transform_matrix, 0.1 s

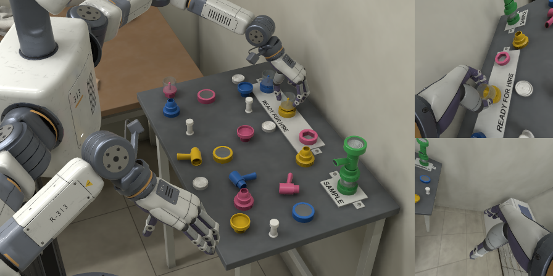R 400 -330 319, 0 0 -100, 100 0 0, 96, tips 15 -12 123, 21 106 124, 4 106 125, -13 107 122, -28 104 102. L 578 433 58, 0 -1 -100, -96 30 0, 35, tips 15 -20 124, 24 -70 126, 6 -71 125, -10 -42 56, -22 -41 51. Base. Camera 561 -1046 1186, -11 74 -66, 99 14 -1
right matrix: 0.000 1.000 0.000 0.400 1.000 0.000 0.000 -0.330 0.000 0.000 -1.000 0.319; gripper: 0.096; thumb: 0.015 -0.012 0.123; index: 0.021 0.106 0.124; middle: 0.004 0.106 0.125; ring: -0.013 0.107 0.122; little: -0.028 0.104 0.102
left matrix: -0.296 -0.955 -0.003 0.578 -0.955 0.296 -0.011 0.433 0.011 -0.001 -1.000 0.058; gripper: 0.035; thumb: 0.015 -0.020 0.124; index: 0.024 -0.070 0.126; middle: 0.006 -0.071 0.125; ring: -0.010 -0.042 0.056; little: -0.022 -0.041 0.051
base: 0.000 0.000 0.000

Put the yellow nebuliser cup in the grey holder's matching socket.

left matrix: -0.296 -0.955 -0.002 0.578 -0.955 0.296 -0.010 0.433 0.011 -0.001 -1.000 0.053; gripper: 0.020; thumb: 0.017 -0.034 0.122; index: 0.023 -0.062 0.124; middle: 0.006 -0.064 0.123; ring: -0.011 -0.042 0.057
